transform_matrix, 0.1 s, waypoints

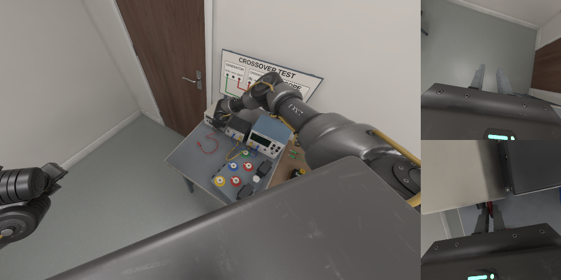R 663 -271 905, 45 -14 -88, -77 -57 -30, 10. L 450 429 1149, 47 38 -79, 62 -79 -1, 26. Base. Camera 115 -21 1624, 54 -20 -82, -34 -94 0
right matrix: 0.457 -0.767 0.452 0.663 -0.812 -0.566 -0.139 -0.271 0.363 -0.303 -0.881 0.905; gripper: 0.010
left matrix: 0.626 0.619 0.474 0.450 0.488 -0.785 0.381 0.429 0.609 -0.008 -0.793 1.149; gripper: 0.026
base: 0.000 0.000 0.000

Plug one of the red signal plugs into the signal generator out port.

right matrix: 0.459 -0.767 0.448 0.662 -0.816 -0.564 -0.128 -0.270 0.351 -0.307 -0.885 0.905; gripper: 0.000
left matrix: 0.627 0.619 0.473 0.452 0.486 -0.785 0.383 0.427 0.608 -0.011 -0.794 1.149
